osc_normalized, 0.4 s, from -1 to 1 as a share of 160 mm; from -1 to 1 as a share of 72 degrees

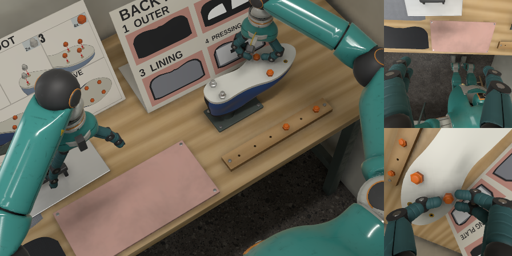R 617 -303 138, 0 0 -100, 76 65 0, 20, tips 0 -19 129, 12 19 130, -12 18 130. L 455 224 357, 0 0 -100, 0 -100 0, 126, tips 0 75 145, 12 -74 147, -12 -74 147. Base. Camera -151 303 1386, 46 -24 -85, -52 -86 -4

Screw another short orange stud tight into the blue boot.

[0.004, 0.002, 0.000, -0.002, -0.005, 0.694, 0.68, 0.000, 0.000, 0.000, 0.000, 0.000, 0.000, 0.000, 0.000, 0.000, 0.000, 0.000, 0.000, 0.000, 0.000, 0.000, -1.00, 0.000, 0.000, 0.000, 0.000, 0.000, 0.000, 0.000, 0.000, 0.000, 0.000, 0.000, 0.000]
